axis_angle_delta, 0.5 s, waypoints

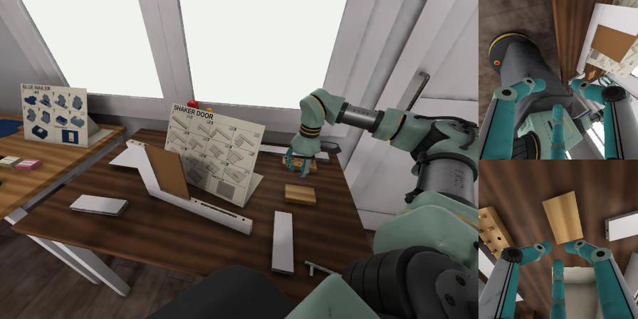R 389 -493 115, 1 0 -100, 3 100 0, 25, tips 0 -20 147, 18 10 147, -18 10 146. L 386 260 340, 0 -57 -82, 89 -37 26, 46, tips 0 31 146, 26 -15 146, -27 -16 146. Base. Head -33 38. Camera 96 -47 544, 66 -43 -62, -54 -84 0

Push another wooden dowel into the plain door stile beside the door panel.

right position: 4.9 -10.8 -3.5; rotation: -0.82 0.56 0.10 0.1; gripper: 0.6; thumb: 0.0 0.5 -0.1; index: -0.7 -0.4 -0.2; middle: 0.6 -0.4 -0.1
left position: 0.0 0.0 0.0; rotation: -0.58 0.80 0.10 0.1; gripper: 4.6; thumb: 0.0 -0.1 0.0; index: 0.0 0.0 0.0; middle: 0.1 0.0 0.0
base: 0.0 0.0 0.0
